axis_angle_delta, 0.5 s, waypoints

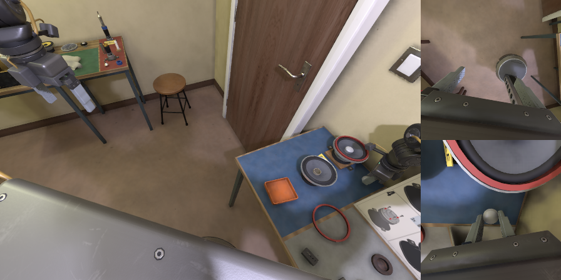R 586 -535 828, 1 -9 -100, 82 -57 6, 32. L 349 459 1209, 0 0 -100, 0 -100 0, 110. Camera 121 19 1510, 57 16 -81, 27 -96 0

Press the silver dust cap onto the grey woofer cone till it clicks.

right position: -1.1 7.8 5.2; rotation: 0.80 0.59 -0.05 0.2; gripper: 0.1
left position: 0.0 0.1 0.0; rotation: -0.55 -0.10 0.83 0.1
